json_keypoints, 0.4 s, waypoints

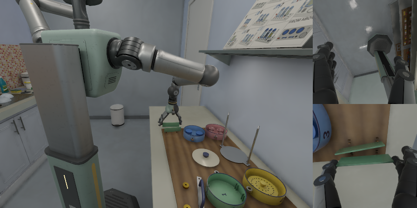R 390 -351 889, 1 1 -100, -41 91 1, 119, tips 0 -70 146, 23 82 143, 0 67 147, -23 82 143. L 429 361 1303, 0 0 -100, 0 -100 0, 126, tips 0 76 145, 23 -74 147, 0 -74 147, -23 -74 147. Base. Camera -500 -547 1367, 88 31 -35, 34 -94 2
{"right": {"points": [389.0, -352.2, 1009.1, 417.9, -413.9, 888.4, 361.5, -287.2, 889.8], "thumb": [0.0, -69.8, 145.8], "index": [23.0, 82.4, 143.0], "middle": [0.0, 66.6, 147.3], "ring": [-23.0, 82.4, 142.9]}, "left": {"points": [429.6, 360.8, 1423.4, 429.3, 287.8, 1303.4, 429.3, 433.9, 1303.4], "thumb": [0.0, 75.7, 144.9], "index": [23.0, -74.1, 146.5], "middle": [0.0, -74.1, 146.5], "ring": [-23.0, -74.1, 146.5]}, "base": [0.0, 0.0, 0.000]}

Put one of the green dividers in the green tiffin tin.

{"right": {"points": [350.6, -368.6, 1038.1, 376.7, -423.4, 917.5, 325.7, -310.8, 918.7], "thumb": [0.0, -63.6, 147.8], "index": [23.0, 78.5, 144.9], "middle": [0.0, 57.6, 149.5], "ring": [-23.0, 78.6, 144.8]}, "left": {"points": [429.5, 361.2, 1423.1, 429.4, 288.1, 1303.2, 429.3, 434.2, 1303.1]}, "base": [0.0, 0.2, 0.000]}
